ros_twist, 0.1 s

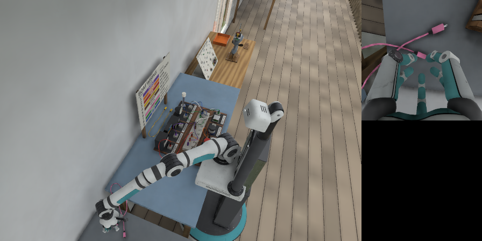R 542 559 779, 0 0 -100, 66 75 0, 42, tips 0 -29 146, 27 -9 146, 17 23 146, -17 23 146, -27 -9 147. Base. Camera 70 810 2196, 21 -62 -76, -93 -37 4

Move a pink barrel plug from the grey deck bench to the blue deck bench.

twist: {linear: {x: -0.009, y: -0.001, z: -0.019}, angular: {x: -0.02, y: 0.01, z: 0.09}}
gripper: {position: 0.040}
thumb: {thumb_x: 0.000, thumb_y: 0.014, thumb_z: 0.000}
index: {index_x: -0.017, index_y: 0.002, index_z: 0.000}
middle: {middle_x: -0.012, middle_y: -0.010, middle_z: 0.000}
ring: {ring_x: 0.000, ring_y: 0.000, ring_z: 0.000}
little: {little_x: 0.012, little_y: 0.010, little_z: 0.000}
cmd_vel: {linear: {x: 0.000, y: 0.000}, angular: {z: 0.00}}
